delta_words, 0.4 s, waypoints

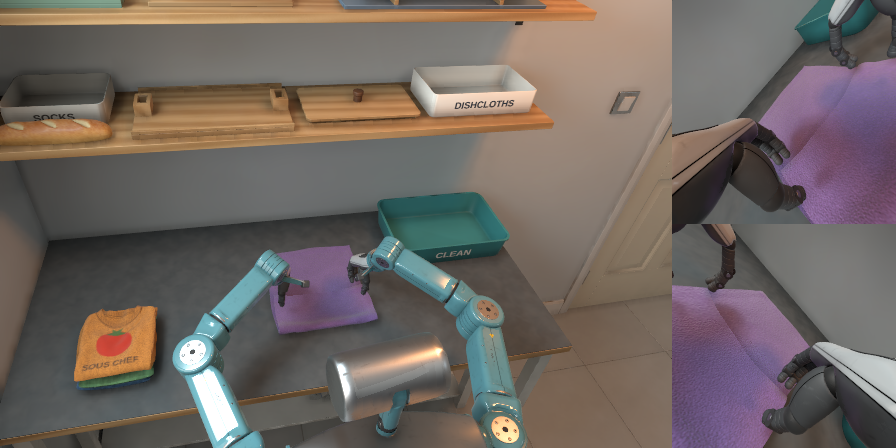R 141 1100 1034, 2 100 -7, -46 7 89, 42, tips 15 18 125, 21 75 125, 4 75 125. L -79 1099 977, 2 100 -8, -1 -7 -100, 43, tips 15 -18 124, 21 -75 125, 4 -76 125. Base. Camera 1950, 4 64 77, 100 -7 0

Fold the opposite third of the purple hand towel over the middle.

R left 11 up 3 near 15 tipaway 10 tipleft 2 close 1t500499500i500501500m500500500 L right 17 up 2 near 9 tipaway 10 tipleft 2t500500500i500500500m500500500 B500500500
